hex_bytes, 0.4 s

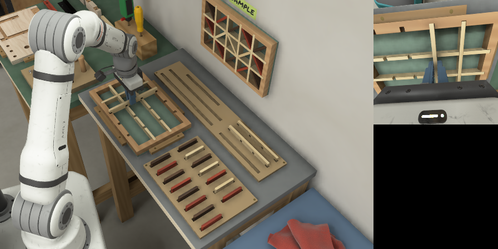R -179 1017 1008, 1 100 0, -58 1 82, 7. Camera 1049, 0 75 66, 100 0 0

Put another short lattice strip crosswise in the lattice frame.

7FD7FF84A7F67FD7F7FF9
